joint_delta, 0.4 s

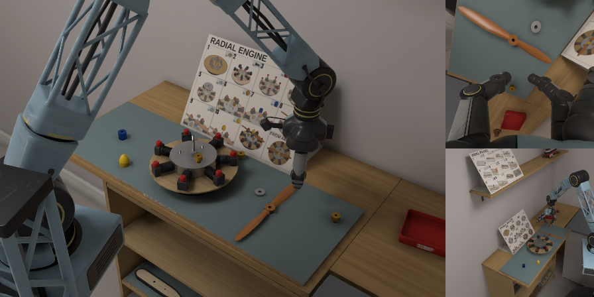R joints 41 27 -5 111 8 40 -57, 503 -429 1034, 6 1 -100, 99 9 6, 32, tips 0 -29 176, 30 125 157, 0 27 178, -30 125 157. Torso joints 560. Base. Camera -526 -553 1844, 77 24 -59, 31 -95 1

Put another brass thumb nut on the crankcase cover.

R624581581396451539171499t500500500i500499501m500500500r500500500 B500500500
